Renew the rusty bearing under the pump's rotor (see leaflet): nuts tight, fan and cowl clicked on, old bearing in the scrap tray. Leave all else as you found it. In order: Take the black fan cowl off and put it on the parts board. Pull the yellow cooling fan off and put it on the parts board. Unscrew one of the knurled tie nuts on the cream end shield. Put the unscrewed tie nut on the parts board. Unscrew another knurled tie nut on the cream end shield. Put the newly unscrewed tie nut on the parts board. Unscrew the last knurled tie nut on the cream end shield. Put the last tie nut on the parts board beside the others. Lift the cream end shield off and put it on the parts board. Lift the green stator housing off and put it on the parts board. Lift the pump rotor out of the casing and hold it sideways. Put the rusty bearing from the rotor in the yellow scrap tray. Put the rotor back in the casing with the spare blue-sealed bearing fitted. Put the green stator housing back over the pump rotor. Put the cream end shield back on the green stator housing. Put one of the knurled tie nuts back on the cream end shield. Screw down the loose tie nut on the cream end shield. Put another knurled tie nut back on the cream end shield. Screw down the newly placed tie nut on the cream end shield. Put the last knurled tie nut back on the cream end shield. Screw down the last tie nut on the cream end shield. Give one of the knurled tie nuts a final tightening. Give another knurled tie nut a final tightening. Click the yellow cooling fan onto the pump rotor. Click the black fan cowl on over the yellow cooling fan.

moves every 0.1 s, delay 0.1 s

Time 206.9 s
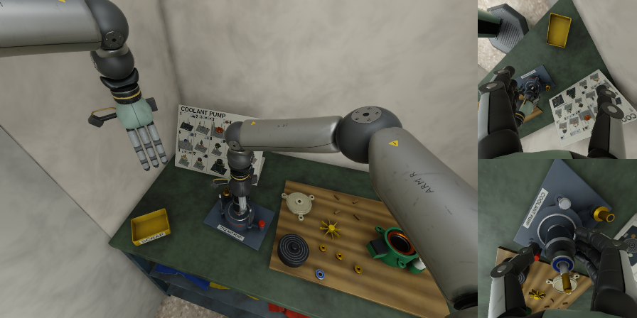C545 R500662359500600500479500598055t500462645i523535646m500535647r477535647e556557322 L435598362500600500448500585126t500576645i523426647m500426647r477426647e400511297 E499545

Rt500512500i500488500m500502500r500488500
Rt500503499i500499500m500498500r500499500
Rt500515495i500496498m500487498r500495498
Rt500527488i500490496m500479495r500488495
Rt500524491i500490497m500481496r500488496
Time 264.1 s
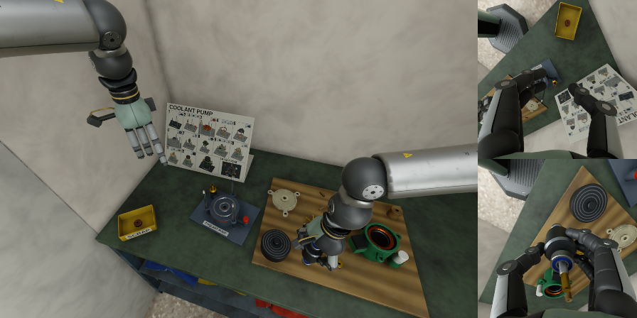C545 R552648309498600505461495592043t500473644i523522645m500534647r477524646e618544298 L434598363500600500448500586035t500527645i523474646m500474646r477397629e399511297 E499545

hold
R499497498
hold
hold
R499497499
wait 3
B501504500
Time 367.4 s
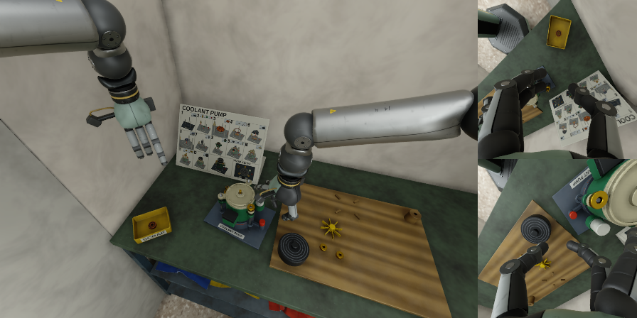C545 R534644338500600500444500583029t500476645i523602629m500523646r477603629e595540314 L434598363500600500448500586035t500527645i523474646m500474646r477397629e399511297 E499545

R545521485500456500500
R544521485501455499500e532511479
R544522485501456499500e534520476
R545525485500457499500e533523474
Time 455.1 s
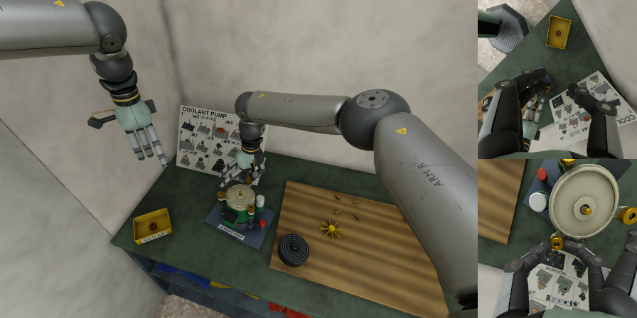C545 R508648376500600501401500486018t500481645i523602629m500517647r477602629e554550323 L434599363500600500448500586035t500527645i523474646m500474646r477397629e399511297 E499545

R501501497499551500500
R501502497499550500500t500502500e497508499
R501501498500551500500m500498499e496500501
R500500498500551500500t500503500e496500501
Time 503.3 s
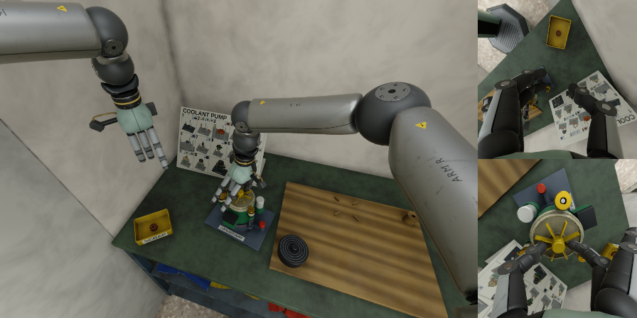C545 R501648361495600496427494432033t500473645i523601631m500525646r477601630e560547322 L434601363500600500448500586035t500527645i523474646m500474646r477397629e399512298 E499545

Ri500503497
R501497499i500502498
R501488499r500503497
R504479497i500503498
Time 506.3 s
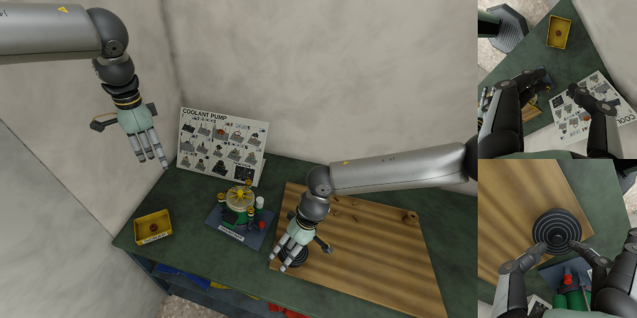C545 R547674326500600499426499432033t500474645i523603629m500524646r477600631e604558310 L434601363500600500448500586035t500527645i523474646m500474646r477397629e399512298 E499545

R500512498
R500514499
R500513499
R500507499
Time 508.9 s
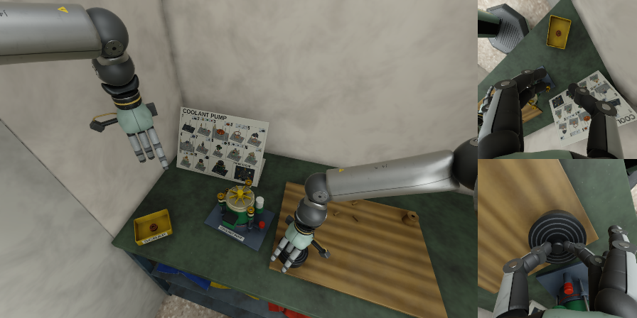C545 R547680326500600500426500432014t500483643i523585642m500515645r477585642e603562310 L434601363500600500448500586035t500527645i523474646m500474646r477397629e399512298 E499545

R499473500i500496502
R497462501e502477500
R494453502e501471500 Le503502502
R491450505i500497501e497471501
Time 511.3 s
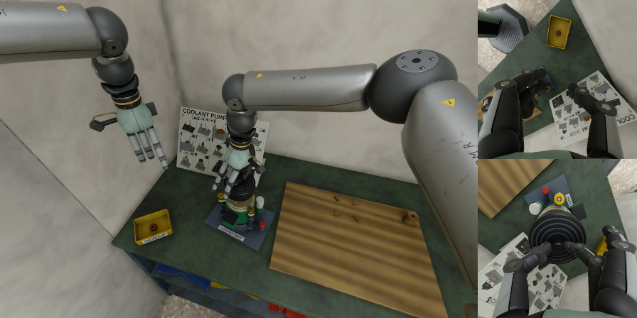C545 R500630360500600500426500432014t500483643i523577645m500515645r477586642e559535321 L434601363500600500448500586035t500527645i523474646m500474646r477397629e399512298 E499545

R501499498
hold
R502499498
hold
hold
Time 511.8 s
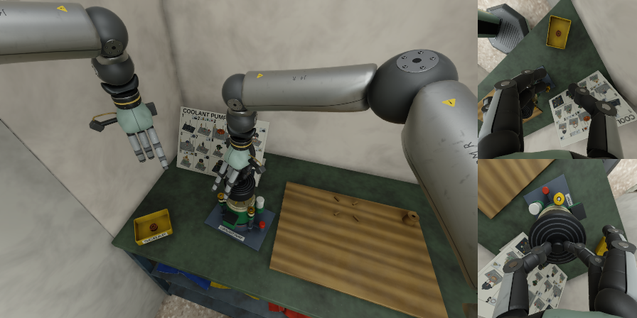C545 R500630360500600500426500432014t500483643i523577645m500515645r477586642e560535321 L434601363500600500448500586035t500527645i523474646m500474646r477397629e399512298 E499545

R502505499
R503511499500501500500
R503516499
R502517499
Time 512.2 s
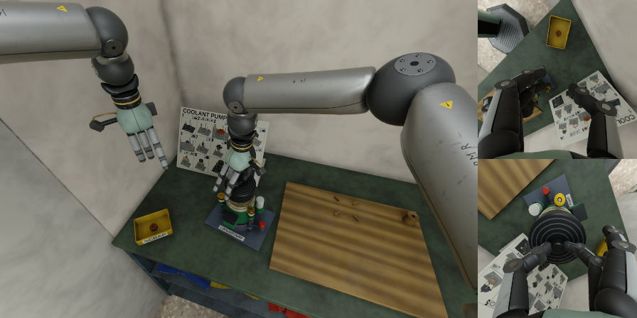C545 R501632360500600500426500433014t500483643i523577645m500515645r477586642e560536321 L434601363500600500448500586035t500527645i523474646m500474646r477397629e399512298 E499545

R501514499
R501509498
R501504498
hold
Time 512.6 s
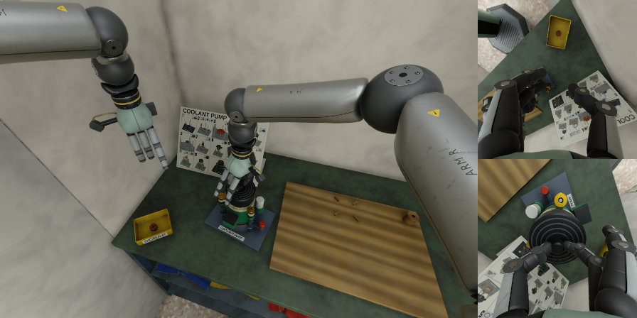C545 R501639360500600500426500433014t500483643i523577645m500515645r477586642e559540322 L434601363500600500448500586035t500527645i523474646m500474646r477397629e399512298 E499545

hold
hold
R502500499
R502500499501500501500
R502501498
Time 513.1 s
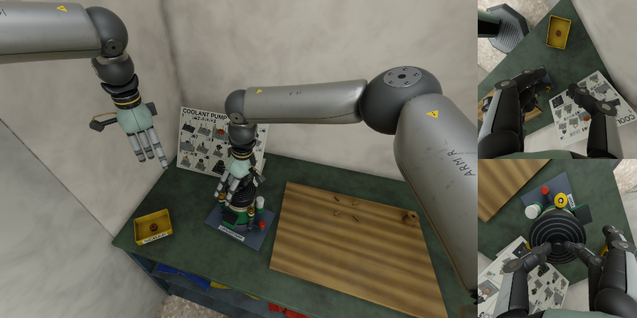C545 R501639360500600500426500433014t500483643i523577645m500515645r477586642e559541322 L434601363500600500448500586035t500527645i523474646m500474646r477397629e399512298 E499545

R501502498
R501504498
R500504499
R500503499
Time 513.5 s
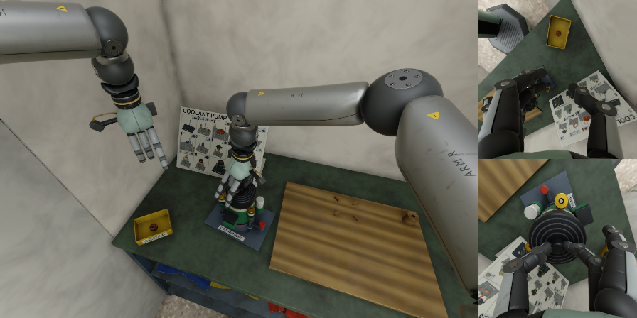C545 R501641360499600500426499433014t500483643i523577645m500515645r477586642e560541322 L434601363500600500448500586035t500527645i523474646m500474646r477397629e399512298 E499545

R501503499
R502503498
R501503498
R501499499
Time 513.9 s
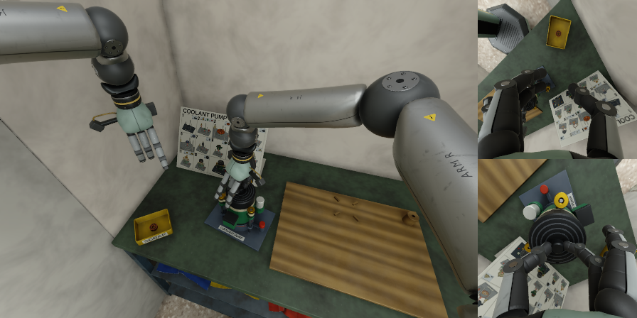C545 R501642360499600501426500433014t500483643i523577645m500515645r477586642e560542322 L434601363500600500448500586035t500527645i523474646m500474646r477397629e399512298 E499545

hold
R501499499
hold
hold
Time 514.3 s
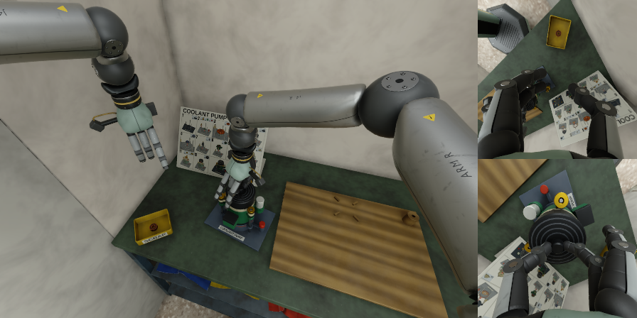C545 R501642360499600501426500433014t500483643i523577645m500515645r477587642e560542322 L434601363500600500448500586035t500527645i523474646m500474646r477397629e399512298 E499545

hold
R501501498
R501503498
R502505498
R502507499
R502509498
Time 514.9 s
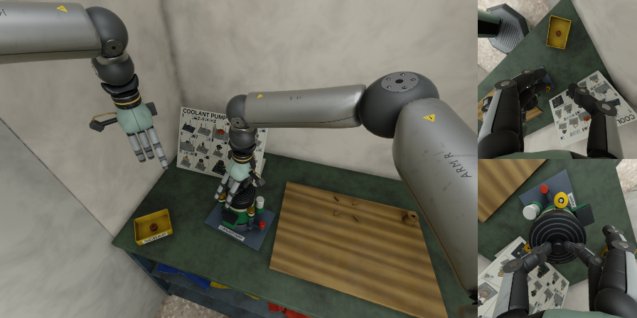C545 R501642360499600501426500433014t500483643i523577645m500515645r477587642e560543322 L434601363500600500448500586035t500527645i523474646m500474646r477397629e399512298 E499545

R501511498
R501513498
R502514498
R501514498
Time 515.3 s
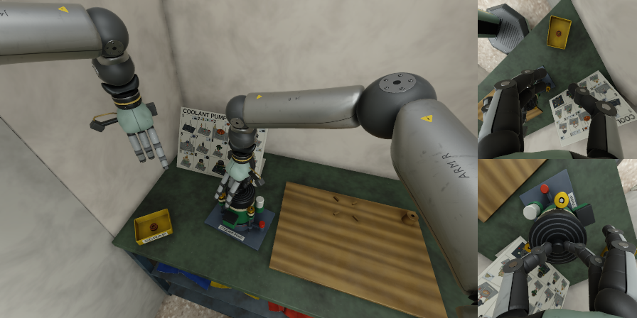C545 R501643361499600502426501433014t500484643i523577645m500516645r477587642e559543323 L434601363500600500448500586035t500527645i523474646m500474646r477397629e399512299 E499545

R501513498
R501506498
R501500498
R501499498
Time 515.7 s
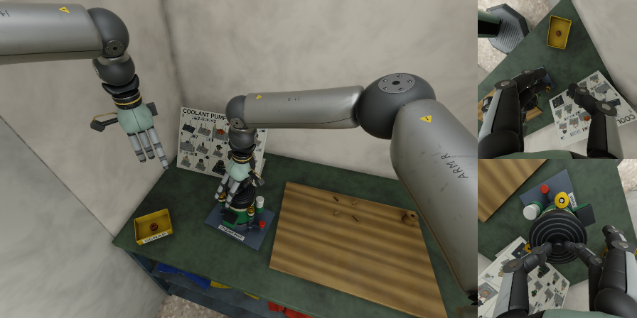C545 R501643361499600501426500433014t500484643i523577645m500516645r477587642e559543323 L434601363500600500448500586035t500527645i523474646m500474646r477397629e399513299 E499545

hold
hold
hold
R501498498
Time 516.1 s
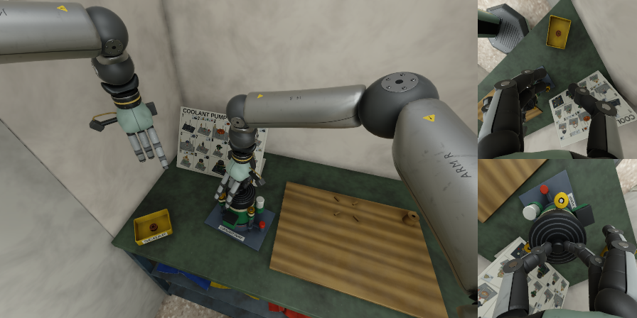C545 R501642360499600501426500433014t500484643i523577645m500516645r477587642e560543322 L434601363500600500448500586035t500527645i523474646m500474646r477397629e399512298 E499545

hold
R501497499
hold
hold
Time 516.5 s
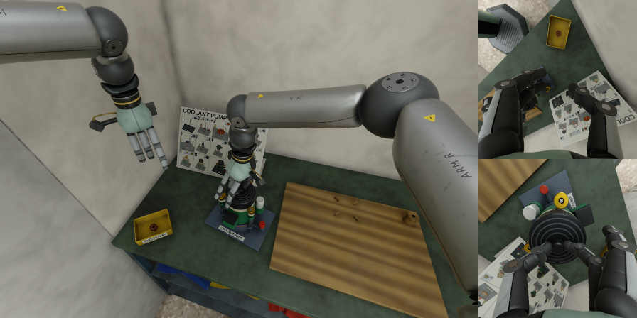C545 R501642360499600500426499433014t500483643i523577645m500516645r477587642e560543322 L434601362500600500448500586035t500527645i523474646m500474646r477397629e399512297 E499545

R501499498
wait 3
Rt500521490m500468483r500501499
R501498498t500504499m500494498r500501500
Rt500499500m500500501
R502498499m500501500r500501499
Rt500500499
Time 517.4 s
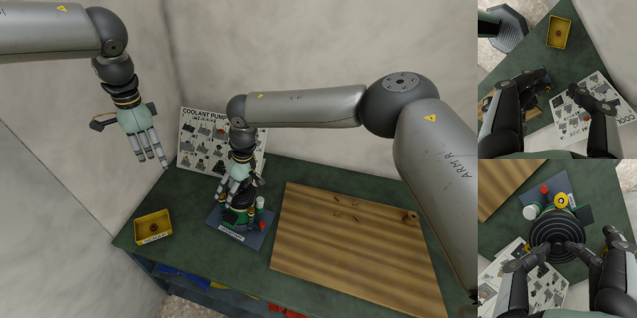C545 R501642360499600500426499433018t500481644i523577645m500517646r477586642e560543322 L434601363500600500448500586035t500527645i523474646m500474646r477397629e399512297 E499545

Rt500500499m500500499
Rt500497499m500502499
Rt500490501i500511494m500508500r500507496
Rt500486501i500516491m500514500r500512492
Rt500485502i500516490m500514501r500511492
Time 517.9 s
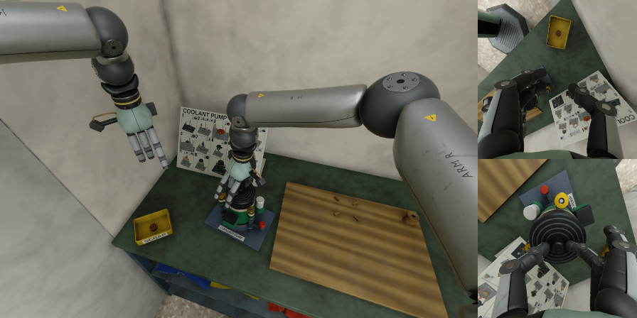C545 R501642360499600501426500433028t500477644i523582643m500522646r477589640e560543322 L434601363500600500448500586035t500527645i523474646m500474646r477397629e399512298 E499545

Rt500486501i500515490m500513501r500508493
Ri500511492r500507494
Ri500508494
hold
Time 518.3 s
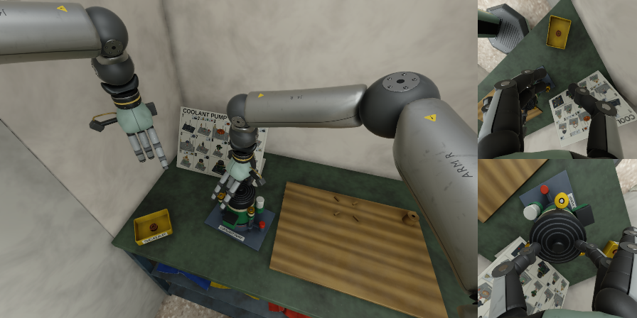C545 R501642360499600501426500433056t500462645i523600631m500537647r477600631e560543322 L434601363500600500448500586035t500527645i523474646m500474646r477397629e399512298 E499545

hold
Ri500501499
hold
hold
R501500498
Ri500502498
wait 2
R501497499
R501490499
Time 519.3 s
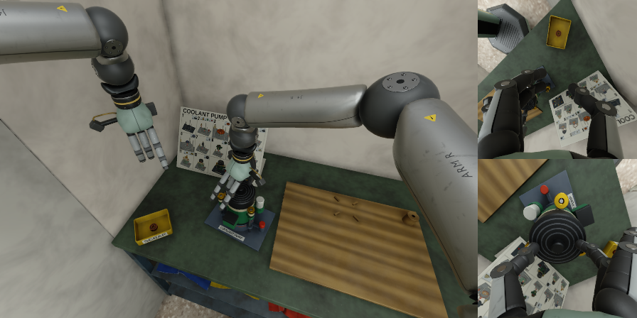C545 R501642360499600501426500433059t500461645i523601631m500537647r477602629e560543322 L434601363500600500448500586035t500527645i523474646m500474646r477397629e399512298 E499545

R501481499
R502472498
R506466497e504477496
R516461496e511466492
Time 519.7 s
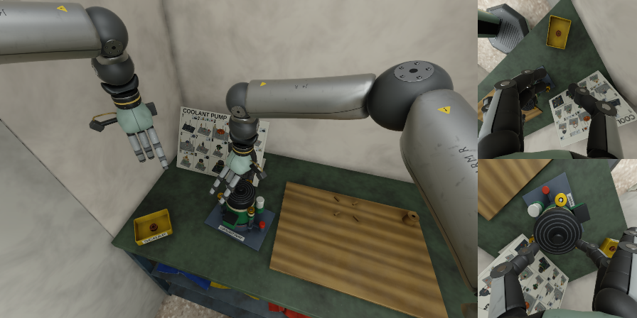C545 R501633360499600501426499433059t500461645i523601631m500537647r477602629e561539321 L434601363500600500448500586035t500527645i523474646m500474646r477397629e399512297 E499545

R527460495
R537464493
R542472492499499500500e532476487
R543476492e530475484
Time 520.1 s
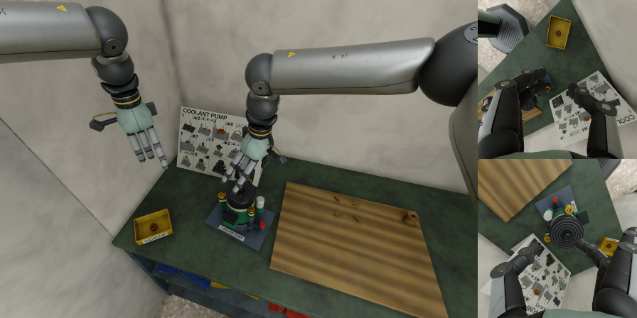C545 R514617358499600501426499433059t500461645i523601631m500537647r477602629e572525317 L434601363500600500448500586035t500527645i523474646m500474646r477397629e399512298 E499545

R537480492e527483486
R526486494e520492490
R516490496
R507496498
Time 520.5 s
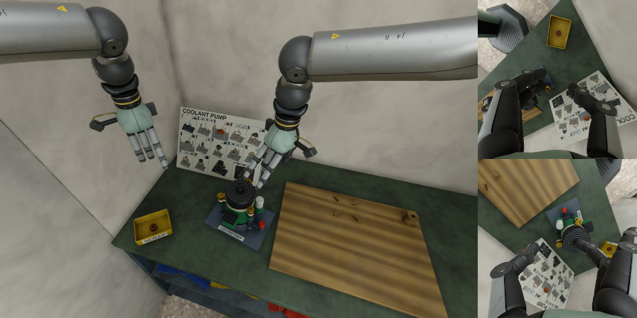C545 R527610355498600500426499433059t500461645i523601631m500537647r477602629e584517311 L434601363500600500448500586035t500527645i523474646m500474646r477397629e399512298 E499545

hold
hold
hold
hold
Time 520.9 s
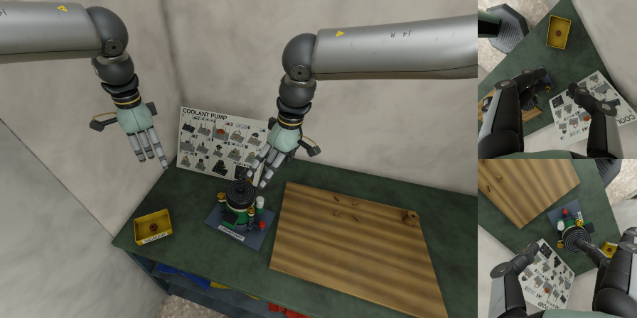C545 R529609355499600500426499433059t500461645i523601631m500537647r477602629e586517310 L434601363500600500448500586035t500527645i523474646m500474646r477397629e399512298 E499545

hold
hold
hold
hold
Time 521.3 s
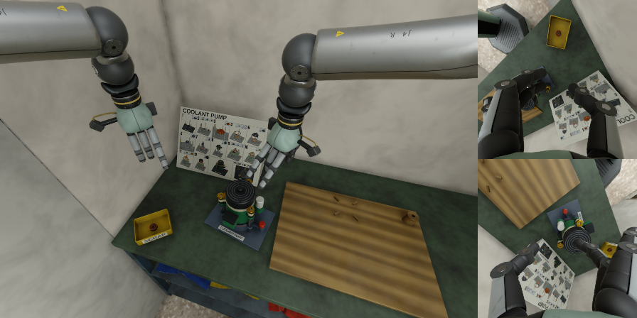C545 R528609355499600500426499433059t500461645i523601631m500537647r477602629e585517310 L434601363500600500448500586035t500527645i523474646m500474646r477397629e399512298 E499545

hold
hold
hold
hold
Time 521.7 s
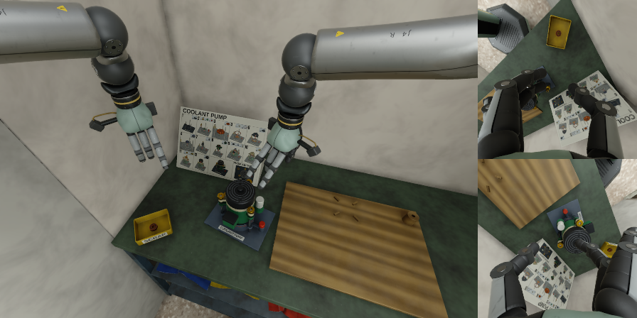C545 R528609355499600500426499433059t500461645i523601631m500537647r477602629e585517310 L434601363500600500448500586035t500527645i523474646m500474646r477397629e399512298 E499545

done
